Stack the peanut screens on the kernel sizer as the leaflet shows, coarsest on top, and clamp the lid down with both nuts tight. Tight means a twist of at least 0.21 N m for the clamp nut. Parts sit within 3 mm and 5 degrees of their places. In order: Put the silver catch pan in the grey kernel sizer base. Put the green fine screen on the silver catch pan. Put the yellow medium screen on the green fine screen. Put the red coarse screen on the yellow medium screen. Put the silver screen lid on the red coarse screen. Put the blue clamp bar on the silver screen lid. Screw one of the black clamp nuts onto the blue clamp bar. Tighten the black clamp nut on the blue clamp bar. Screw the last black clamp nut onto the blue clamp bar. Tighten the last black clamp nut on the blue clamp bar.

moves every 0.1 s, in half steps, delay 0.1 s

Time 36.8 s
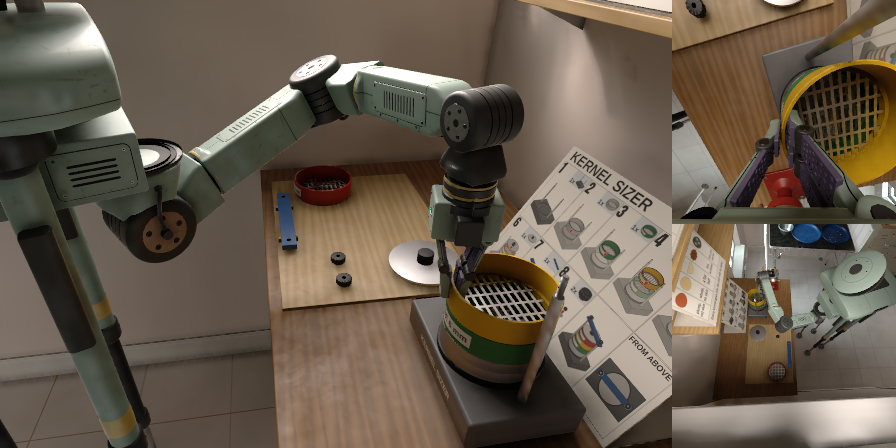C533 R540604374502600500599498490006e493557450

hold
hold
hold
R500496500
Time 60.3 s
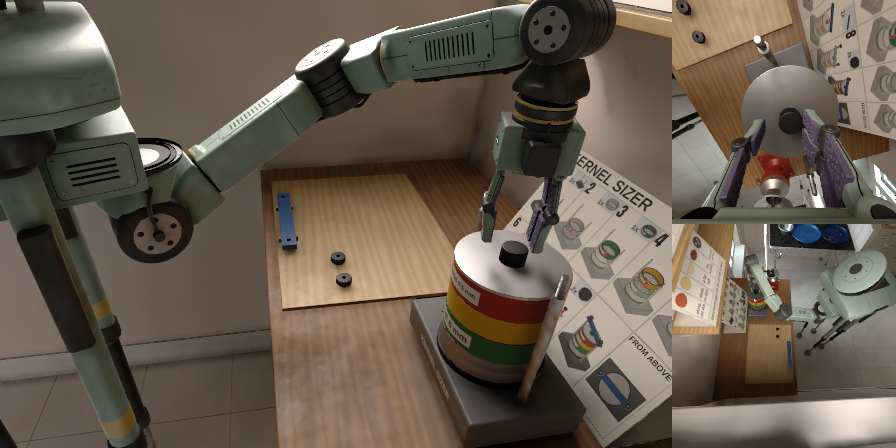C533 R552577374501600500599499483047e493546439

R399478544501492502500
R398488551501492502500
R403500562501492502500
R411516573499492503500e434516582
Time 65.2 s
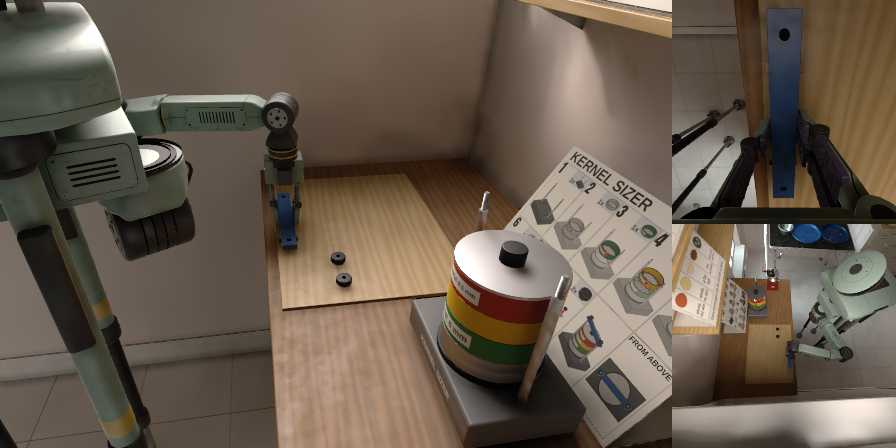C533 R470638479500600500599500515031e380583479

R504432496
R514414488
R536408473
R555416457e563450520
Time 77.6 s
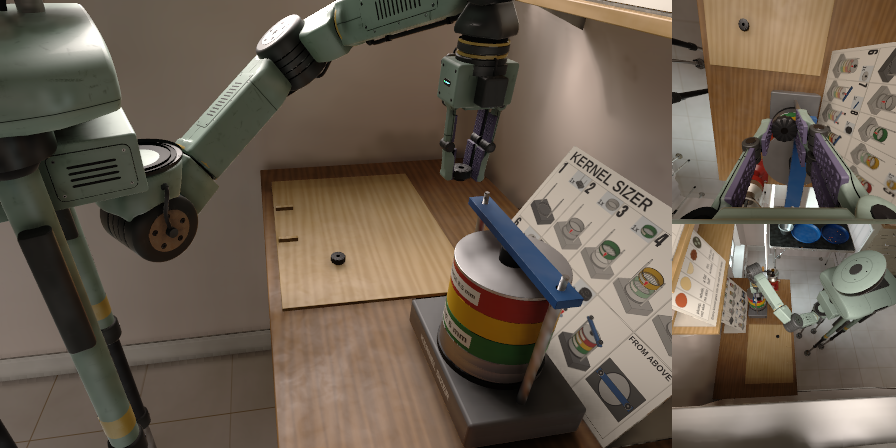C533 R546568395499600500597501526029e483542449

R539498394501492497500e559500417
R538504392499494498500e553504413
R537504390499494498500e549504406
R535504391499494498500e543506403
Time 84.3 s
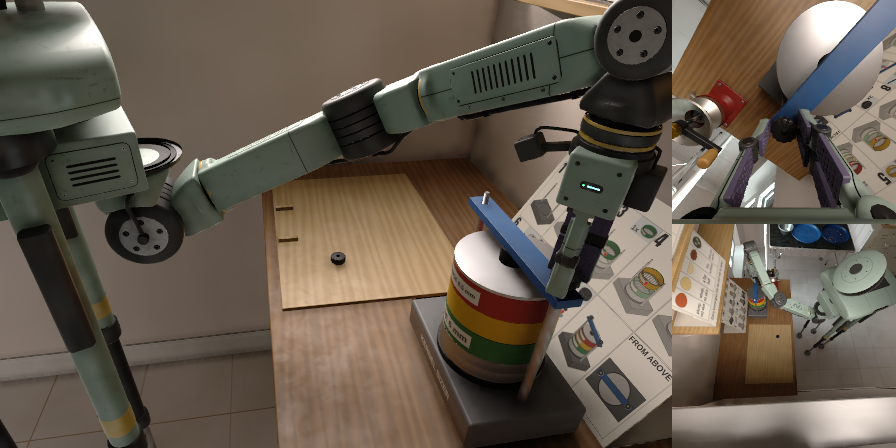C533 R562577348499600500554500584039e508555408

R500500500500384500500
R501500502502380499500
R500500500502376499500
R500500500500376500500
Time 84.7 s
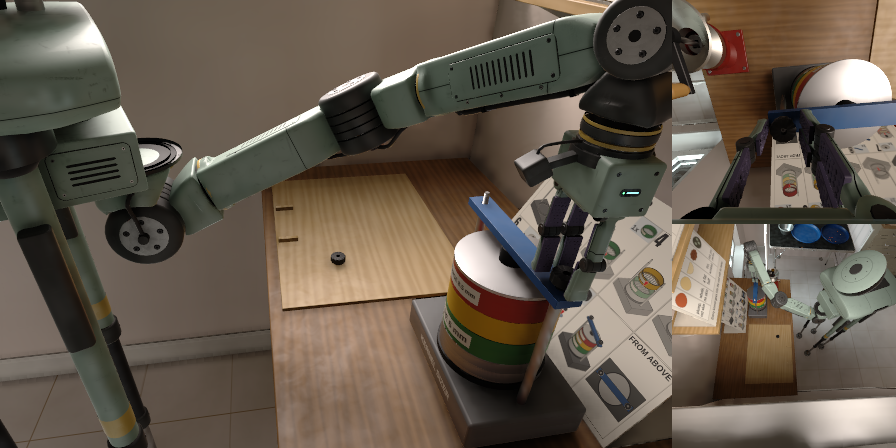C533 R562577348500600501471499596039e506553408

R500500500500378500500
R501498502500378500500
R500498500500376500500
R500500500500380500500e489482501
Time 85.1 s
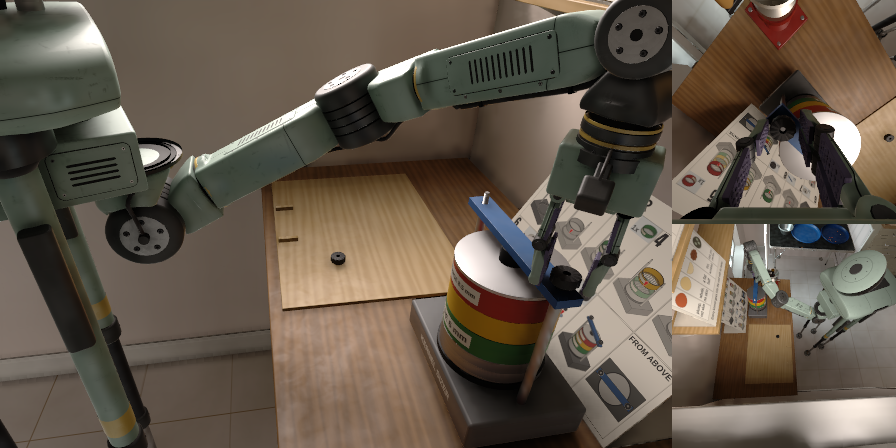C533 R562577348499600500407499536039e505551409

R500500500500380500500
R500500500502380499500
R500500500502376499500
R500500500500378500500
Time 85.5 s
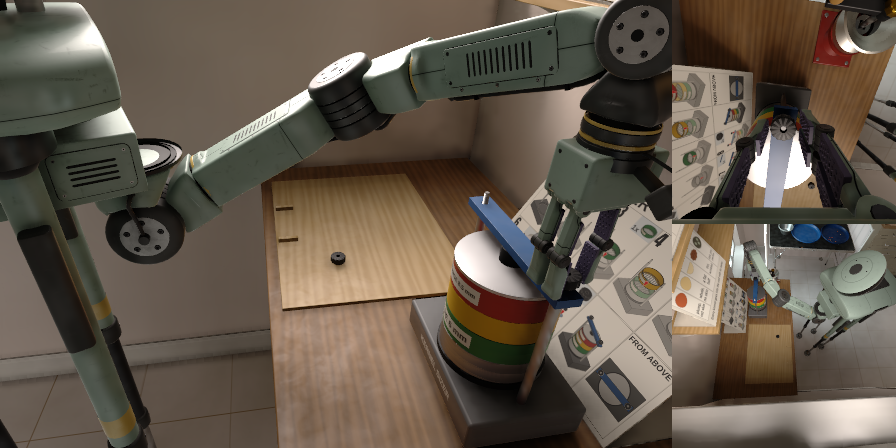C533 R562577348499600500412500452039e503547408

R500500500500378500500
R500500500500380500500e498498501
R499500498500376500500
R500500500500376500500e503504501
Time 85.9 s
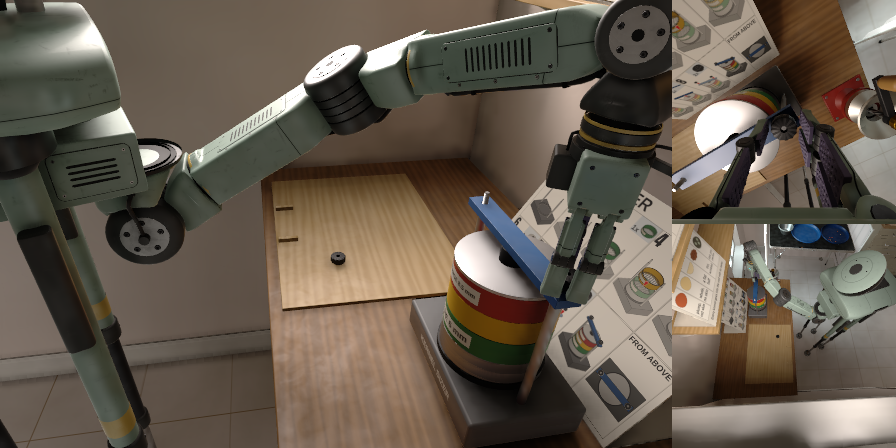C533 R562577348499600500483500401039e502545409

R500498500502380499500
R500500500502378499500e500500500
R500500500500378500500e504504503
R500500500500380500500
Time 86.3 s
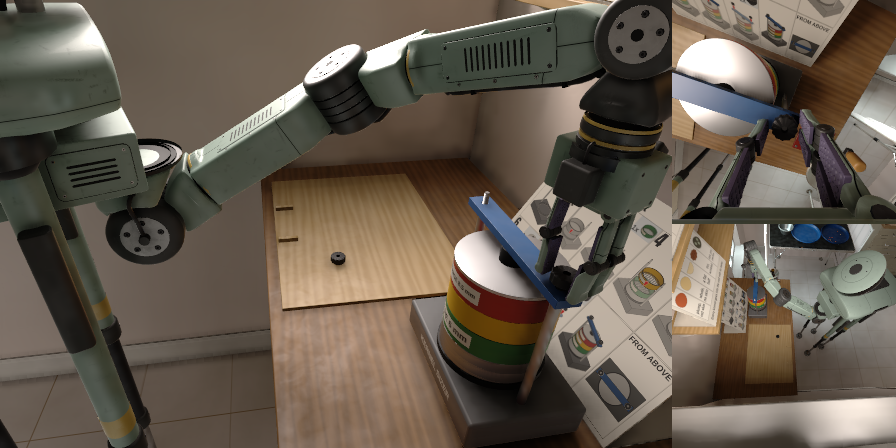C533 R562576348500600500566500425039e502546409

R500502500501378502500e499498498
R500500500500378500500e502502499
R500500500500376500500
R500500500500386500500
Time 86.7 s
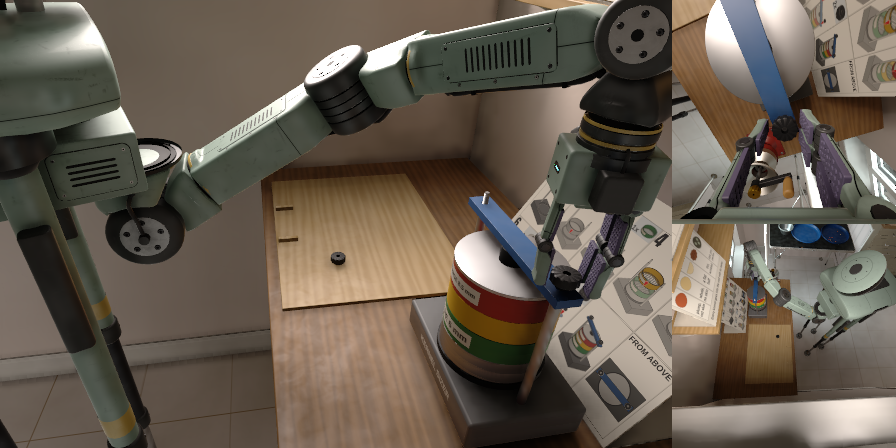C533 R562577348500600500600500503039e502545409

R500498500500426500500
hold
R500500500500496500500
hold
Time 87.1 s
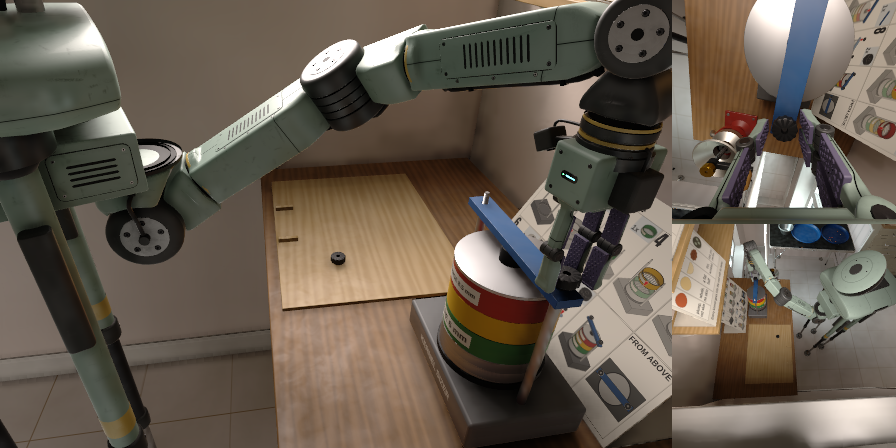C533 R562577348500600500594500535039e501544408

hold
R500500500500502500461
R500500500500512500500
R500502500500552500500
R500502500500596500500
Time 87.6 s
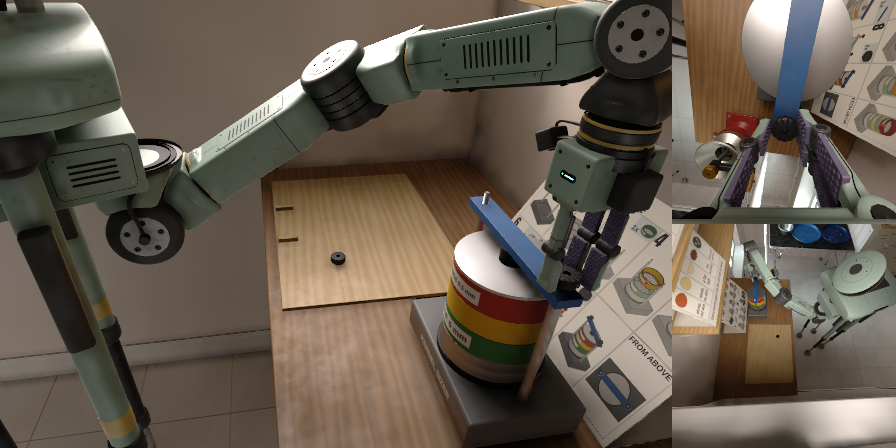C533 R562577348500600500598500520030e501544409

R500502500500618500500
R500502500500622500500
R499502498500622500500
R497502499500622500500
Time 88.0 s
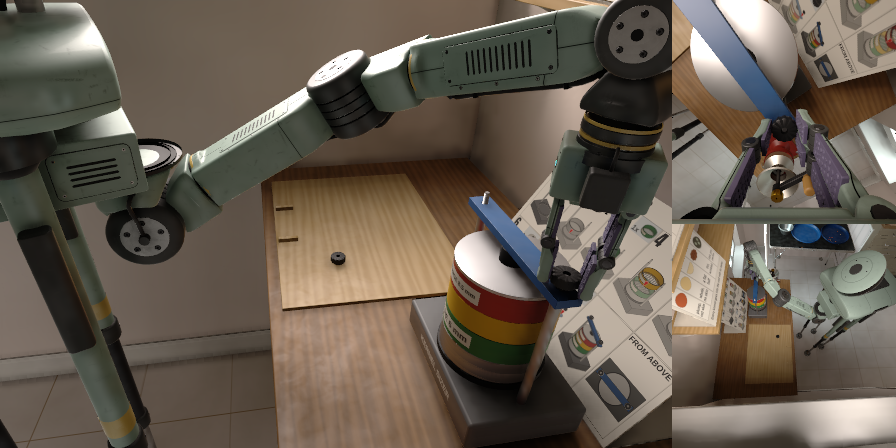C533 R562577348500600500578500438029e503548409

R497502499498622501500
R497502499498622501500
R497500499498622501500
R497500499499624503500
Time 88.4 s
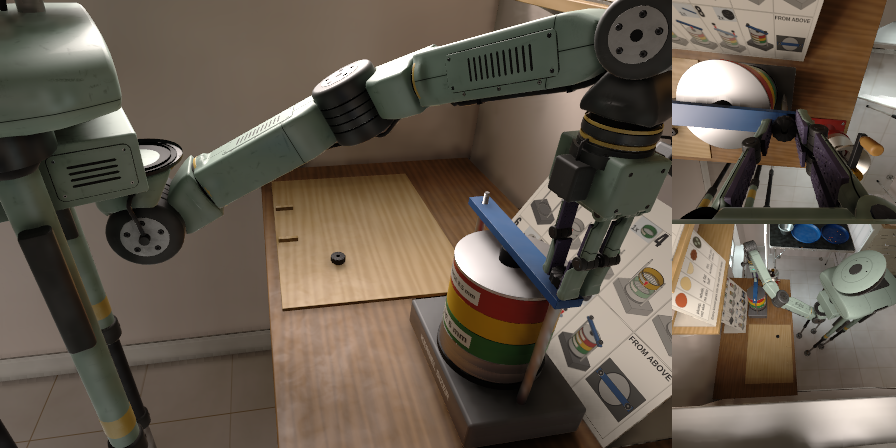C533 R562577348500600500503500400029e505551409

R496500500499626503500
R496500500498622501500
R496500502499624503500
R496500502499624503500
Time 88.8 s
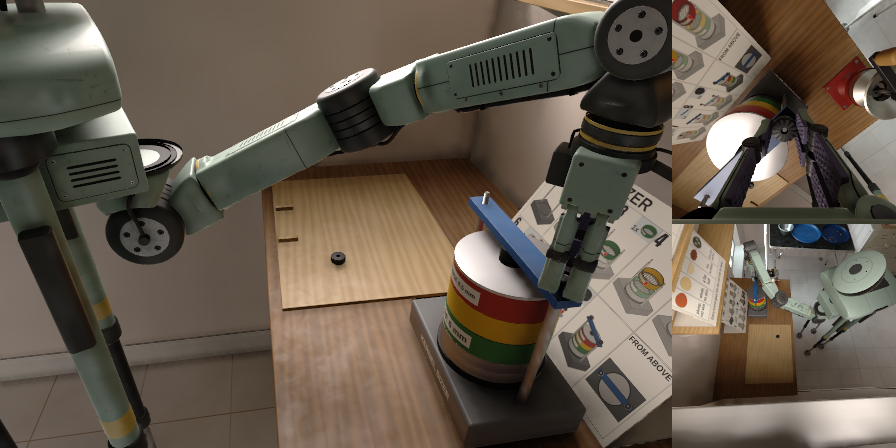C533 R562577348500600500423500436029e506553408

R496500502499622503500
R496500502501624502500
R496500502501622502500
R496500502499624503500
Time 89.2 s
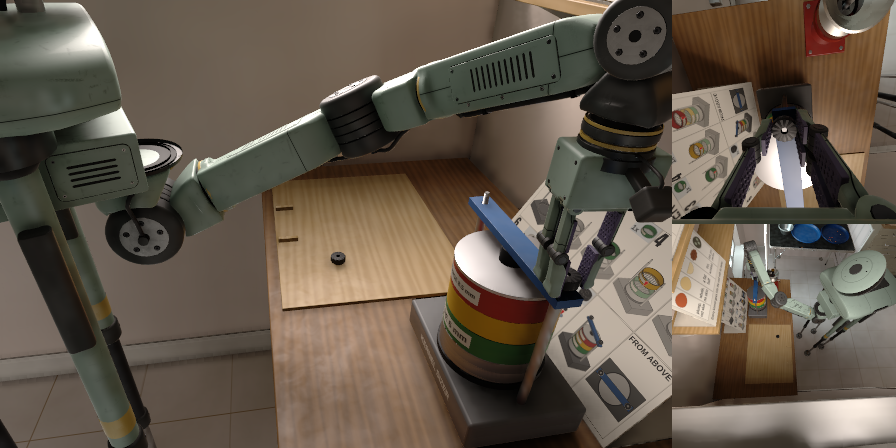C533 R562577348500600500402500520029e507555408

R497500504501622502500e501502502
R497500504501622502500
R497502504501624502500e498498501
R499500503501624502500
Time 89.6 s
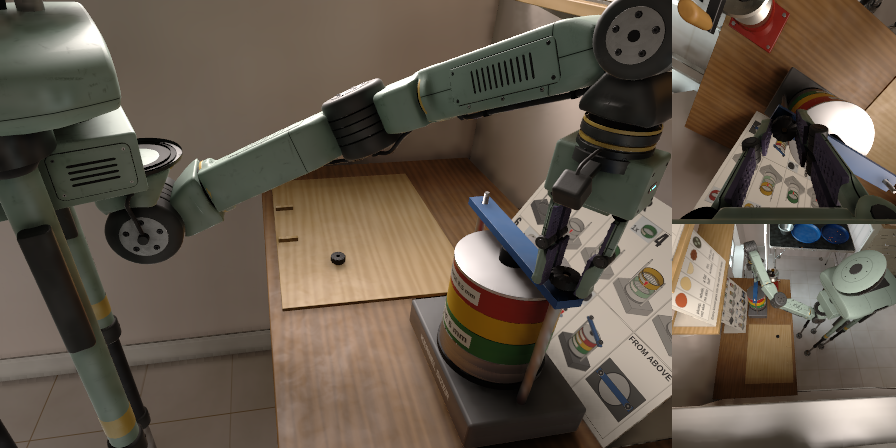C533 R562577348500600500453500588029e508555408

R499502503501622502500
R499502503500622500500e499498503
R499502503500624500500
R499502503500612500500
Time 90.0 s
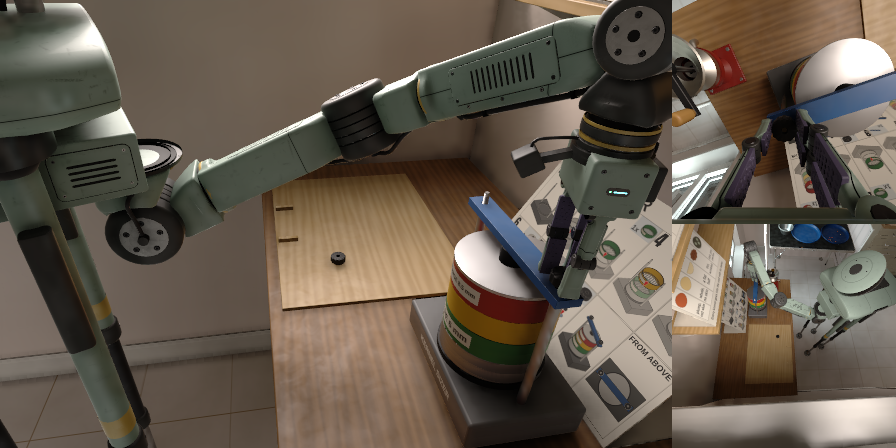C533 R562577348500600500539500592029e508556408

R501500502500572500500
R501500502500528500500
hold
hold
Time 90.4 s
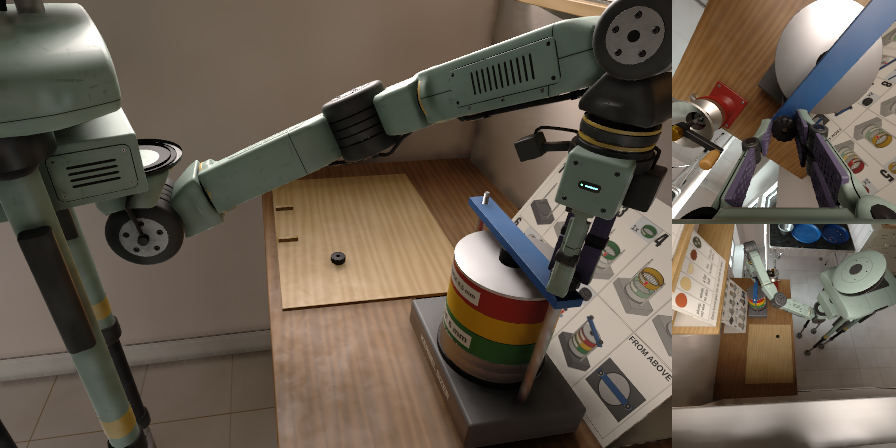C533 R562577348500600500567500574029e508556408

R500500500500496500510e496492502
R500500500500486500500
R500500500500448500500
R500500500500406500500
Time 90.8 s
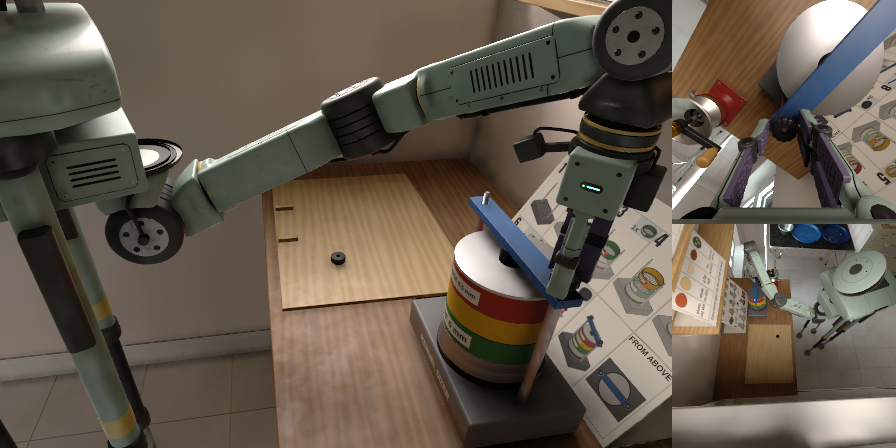C533 R562577348500600500554500584039e507555408

R500500500500384500500
R500500500500376500500
R501500502501376502500
R500500500501380502500
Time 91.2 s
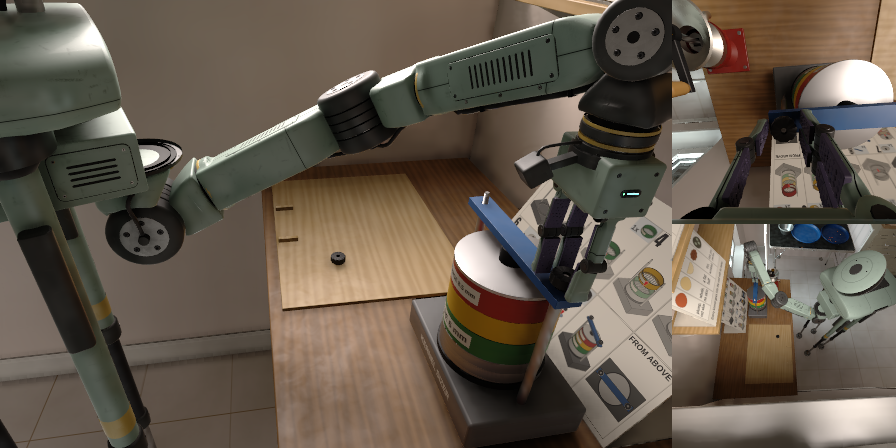C533 R562577348499600500471500596039e506553409

R500500500502378499500
R500500500502376499500
R500500500500378500500
R500498500500380500500
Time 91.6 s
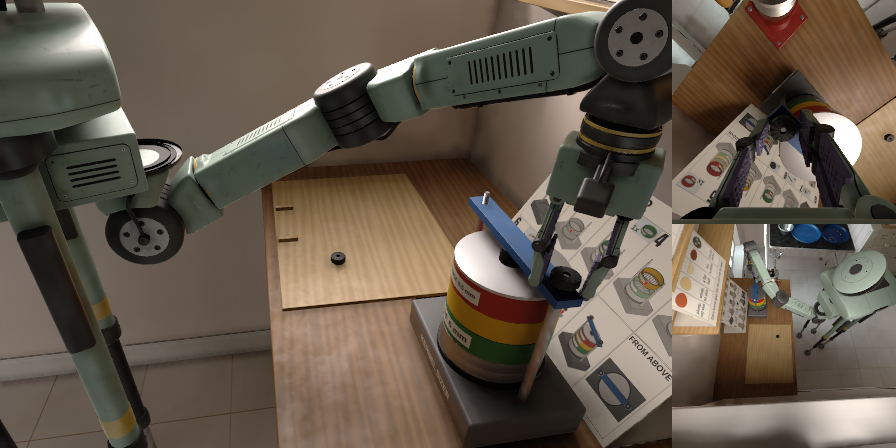C533 R562577348499600500407499538039e505550408

R498498501500378500500
R500500500500376500500
R500500500502378499500
R500500500502378499500
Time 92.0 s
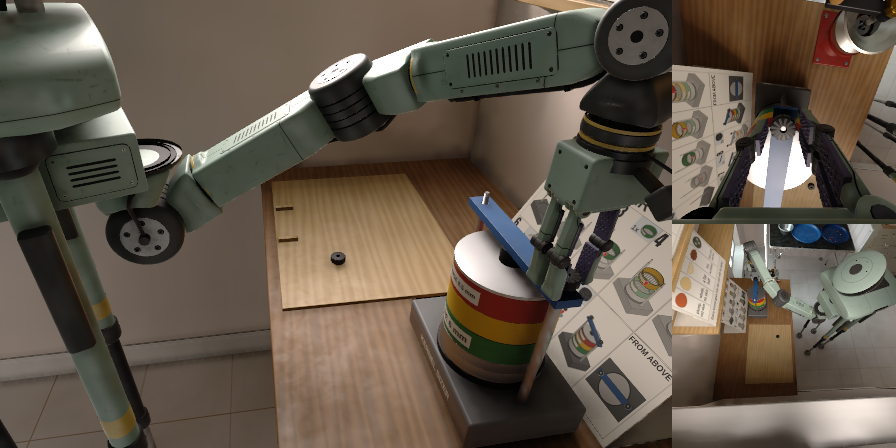C533 R562577348499600500413499451039e503547408

R500500500500380500500
R500500500500378500500e499496503
R500500500500380500500
R500500500500378500500e501502502
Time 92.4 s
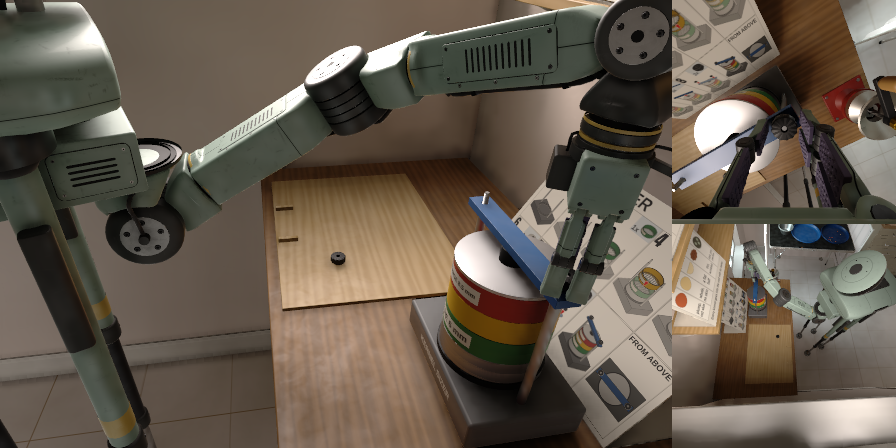C533 R562577348499600500482500402039e502545409

R500500500502376499500
R500500500502378499500e499498498
R499500498500378500500e503504501
R500500500500378500500
